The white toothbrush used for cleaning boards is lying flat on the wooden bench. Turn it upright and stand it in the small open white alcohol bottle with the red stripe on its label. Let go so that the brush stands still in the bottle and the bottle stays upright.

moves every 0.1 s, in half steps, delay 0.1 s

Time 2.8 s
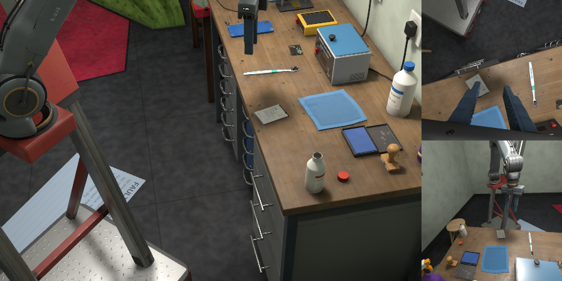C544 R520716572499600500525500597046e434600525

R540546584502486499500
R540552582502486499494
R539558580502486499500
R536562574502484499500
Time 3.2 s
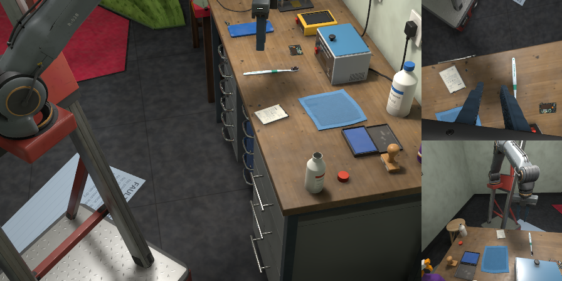C544 R529727591499600500515500599034e445615537

R531570565503482500500
R526578556503480500500
R521576540502480499500
R511564522502484499500
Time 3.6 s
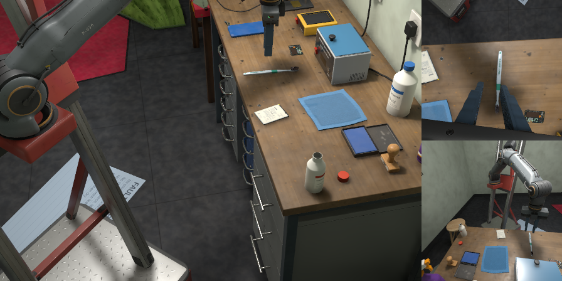C544 R535743604498600500501500600034e453634547

R505542509502490499500
hold
hold
hold
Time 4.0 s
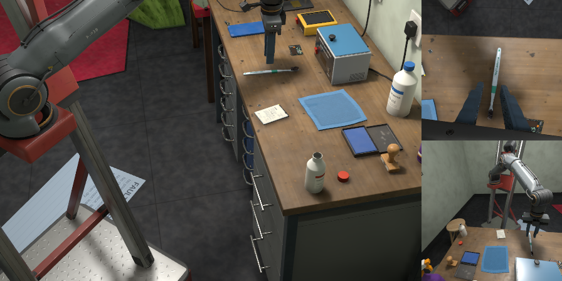C544 R536750606499600500495500600034e456642549

hold
R517506504
R535512507500498500500
R546522508
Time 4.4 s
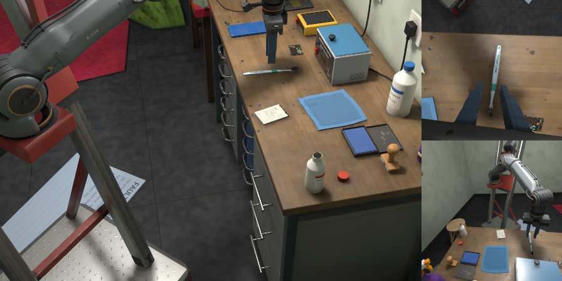C544 R538751607499600501495499600034e456644549

R549524511500498497500
R540536511
R529542507
R517544501
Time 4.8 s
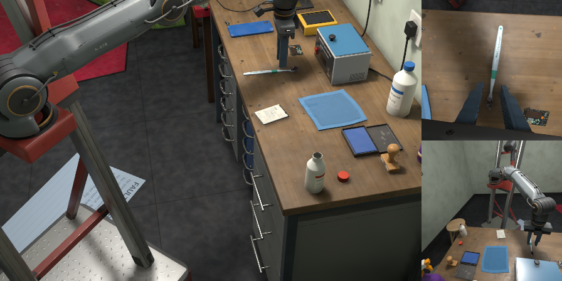C544 R548758609500600500493500600034e462662551

R506538500
R503526503502498499500
R501520502
hold
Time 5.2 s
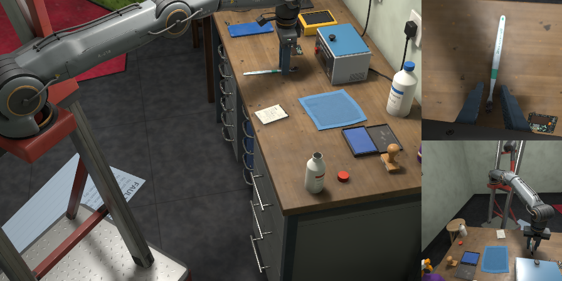C544 R549765609500600501493499600034e463672552

hold
R500500500
R500500500500500500466
hold
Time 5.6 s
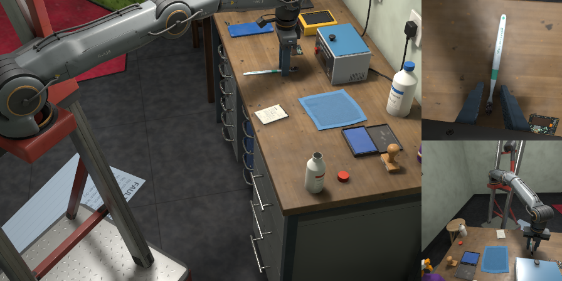C544 R549766609500600501492499600034e463673551

hold
hold
hold
hold
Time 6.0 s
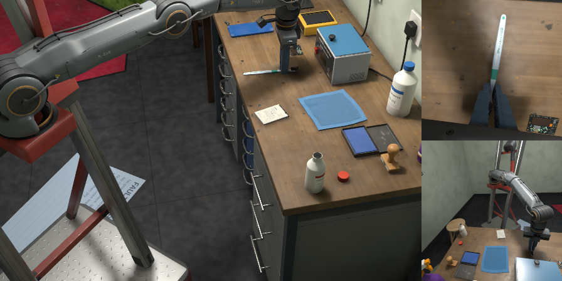C544 R549766609500600501492499600009e463673551

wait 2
R500476494500498497500
R501450489500496494500
R502424475502492490500
R504420458501486486500
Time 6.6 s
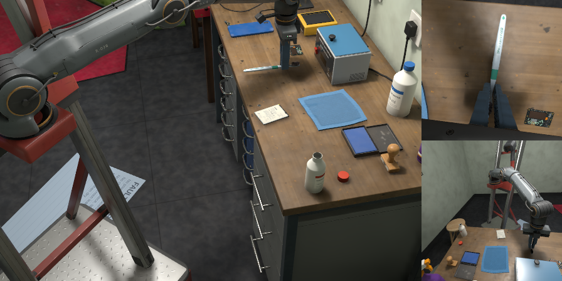C544 R550759608503600501490499599009e462664551

R503416438501484483500
R501426426501484486500
R502432415501486486500
R505438410503486487500
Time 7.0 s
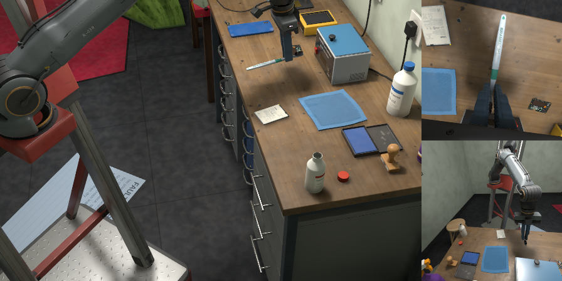C544 R551742594515599504478499598009e456635542

R504446408501488489500
R503450404501488489500
R500452403502488490500
R503456401502488490500
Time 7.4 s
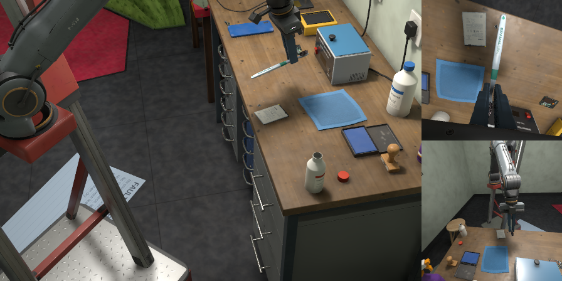C544 R551730573524597508469500595009e449615529

R503460401502490490500
R502462399504490489500
R502464399504490489500
R502466399504488492500
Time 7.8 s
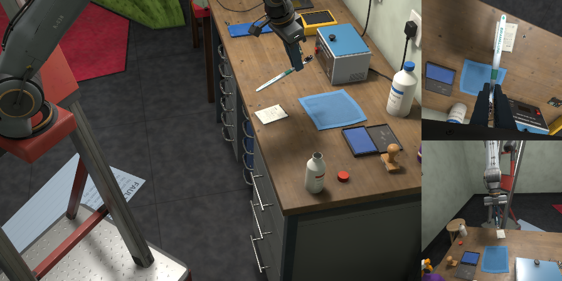C544 R552721551531594513461500592009e442603516

R500466401504488492500
R500468398504490489500
R499470399504490489500
R500472398505488491500
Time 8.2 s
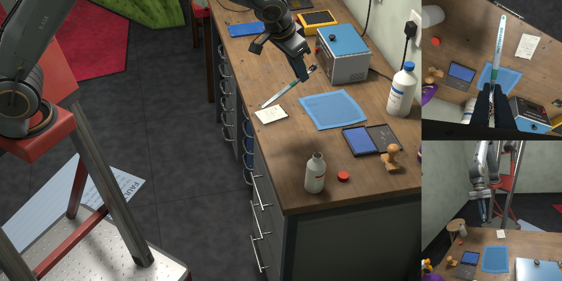C544 R552714529537591519454500589009e436596503

R499472399507486489500
R497474398507486489500
R496474399505486488500
R493478399507486486500
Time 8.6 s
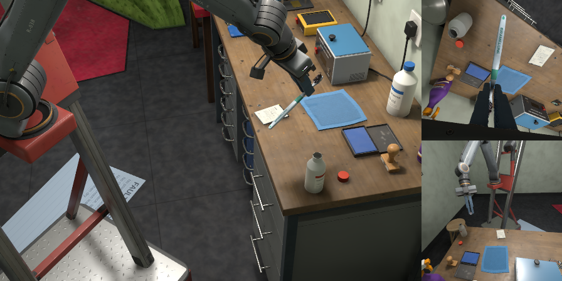C544 R551708506542587527445500584009e431592492

R489480402510482484500
R486484412513480484500
R485490439511480485500
R487496469508484488500
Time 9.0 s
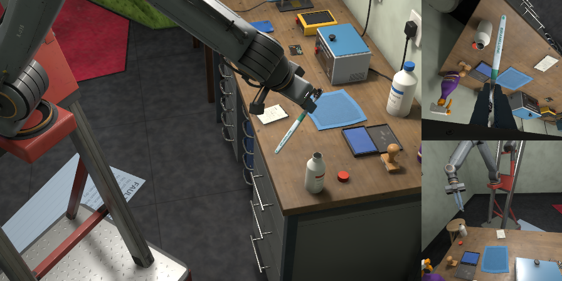C544 R549704486547579540435500576009e428592481

R491500489505492493500
hold
R500500500
hold
R503498500502500499500
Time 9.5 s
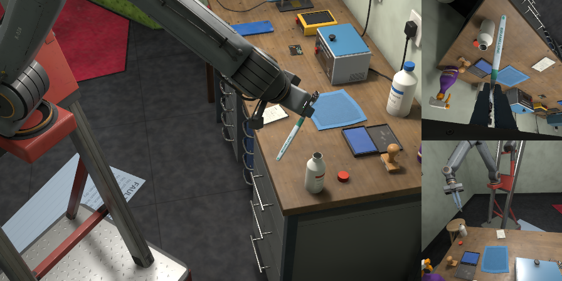C544 R547704484548575545431501572009e428592477

R510494502506498495500
R518488506511498488500
R526482507516500481500
R529476507519500479500
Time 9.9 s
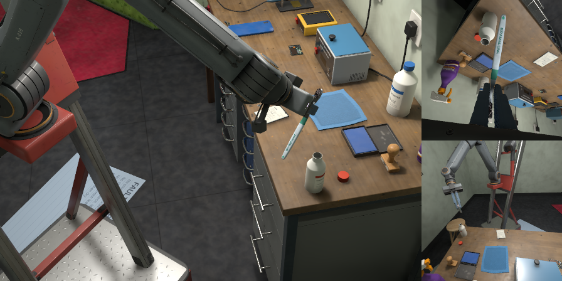C544 R550702485552570550430501571009e429593476

R529476504522498476500
R527478501525498474500
R521482498527500472500
R516484494527500472500
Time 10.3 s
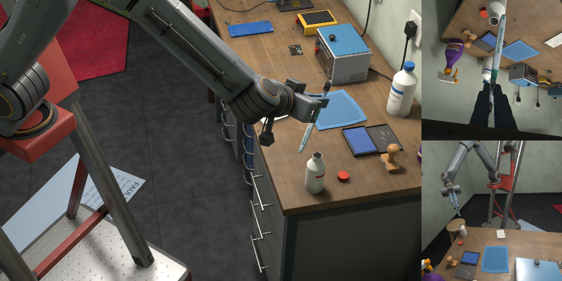C544 R556698485561553559430502571009e433596472

R509488489527500472500
R503494487527500472500
R497498484525500474500
R493502482523498475500
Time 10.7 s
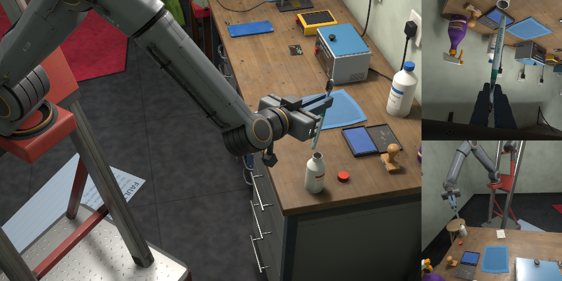C544 R558695483570524567430502572009e438602466

R489504481522498476500
R489506483520500480500
R491510489514500486500
R494516492508500491500
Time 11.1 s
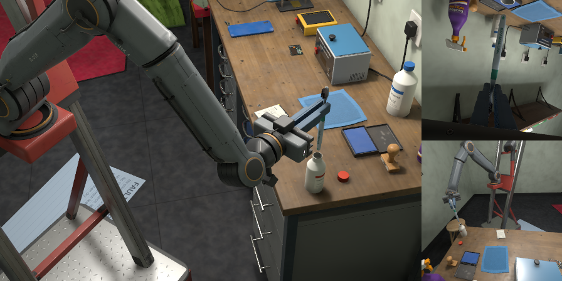C544 R556697479572503569430502572009e445610459

R497520497
R500522500
R501528502
R500532500
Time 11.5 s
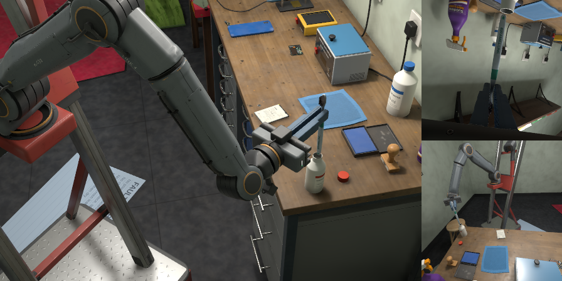C544 R555700479572499570430503572009e448615457

R500540500
R500548500
R500560500
R500566500
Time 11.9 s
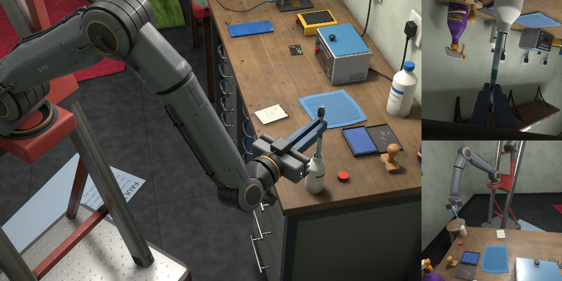C544 R555711479572499570430503572009e452621455

R502566499
R500560500
R500552500
R500540500
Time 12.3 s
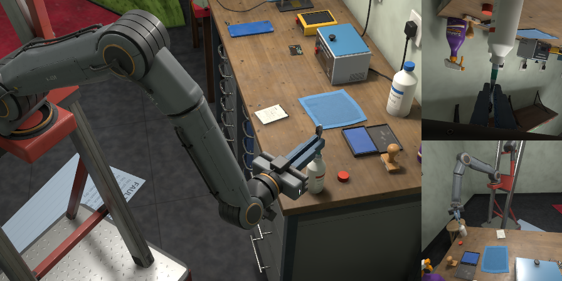C544 R555725479572499570430503572009e458631452

R500528500
R500516500
R500508500
hold
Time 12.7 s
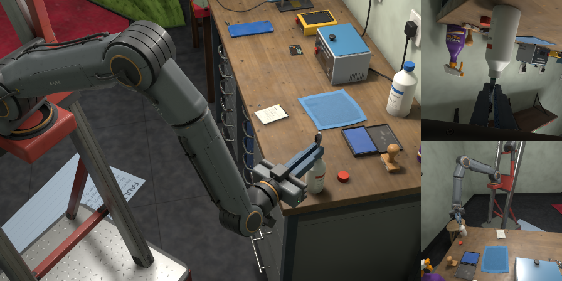C544 R555730479572499570430503572009e460636451

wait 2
R500500500500500500540
R500500500500500500540
R500500500500500500540
R500498500500500500535
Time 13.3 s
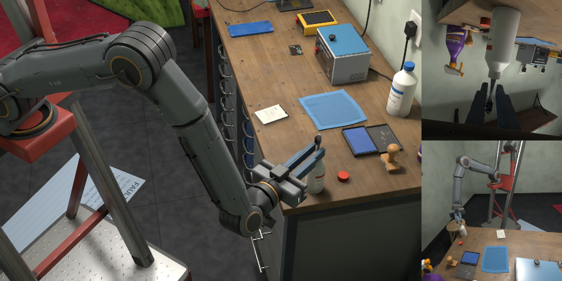C544 R555730479572500570430503572017e460636451

hold
R500500500
R491500492
R475498477
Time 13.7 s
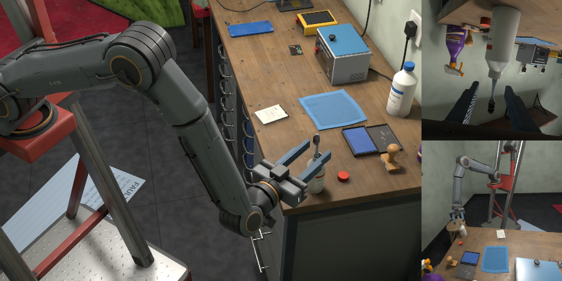C544 R555730479572500570430503572052e460636451

R461492460
R448486447
R445478447
R453472453
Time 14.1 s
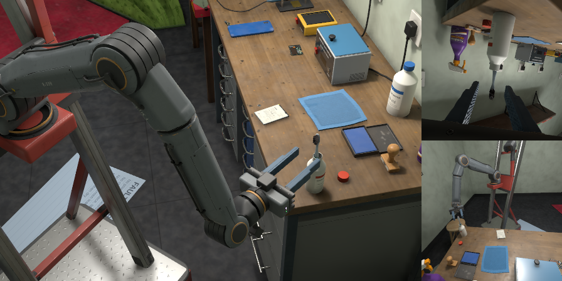C544 R546728469572500569431503572052e456634445

R469476469
R486488486
R497498497
hold
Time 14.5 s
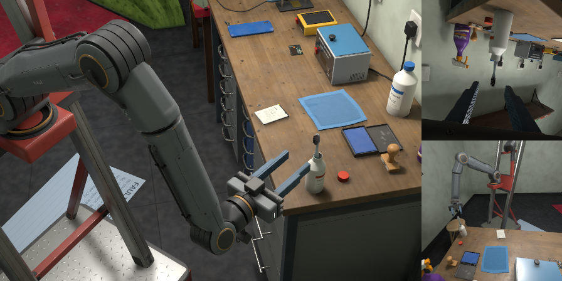C544 R540724464572500570431503572052e450629441

hold
hold
hold
hold
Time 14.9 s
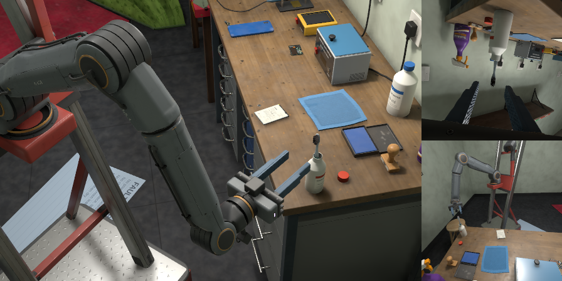C544 R540724464572499570430503572052e450629441

hold
hold
hold
hold
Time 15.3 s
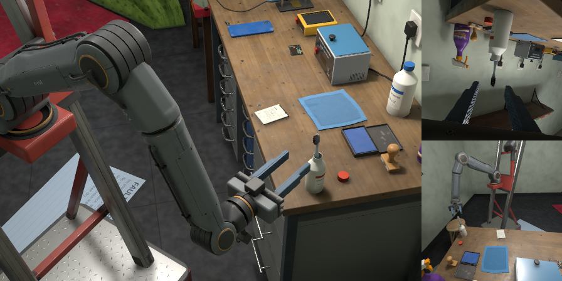C544 R540724464572499570430503572052e450629441

done
